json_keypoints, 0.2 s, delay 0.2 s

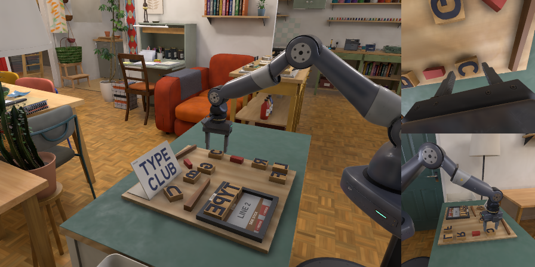R 502 -411 57, 0 0 -100, 84 -54 0, 66. Base. Camera 781 550 540, -20 -90 -39, -98 21 2
{"arm": {"points": [501.8, -410.6, 177.1, 465.4, -388.1, 57.0, 537.8, -434.0, 57.1]}, "base": [0.0, 0.0, 0.000]}

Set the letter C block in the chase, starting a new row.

{"arm": {"points": [501.6, -411.4, 161.1, 465.5, -389.1, 40.9, 538.2, -434.5, 41.2]}}
